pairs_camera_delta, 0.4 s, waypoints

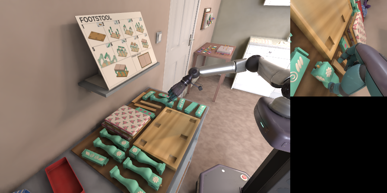R 187 19 1030, -43 56 71, -56 45 -70, 35, tips 15 13 124, 15 81 125, 6 44 74, -10 40 66, -22 39 60. Base. Camera 659, 1 -84 -55

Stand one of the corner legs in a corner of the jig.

position x=-1 y=+31 z=+20 rotation rx=-0.4 ry=+0.2 rz=-0.3 grip=+1 thumb thumb_x=+0 thumb_y=+0 thumb_z=+0 index index_x=+0 index_y=+0 index_z=+0 middle middle_x=+0 middle_y=+0 middle_z=+0 ring ring_x=+0 ring_y=+0 ring_z=+0 little little_x=+1 little_y=+0 little_z=+1
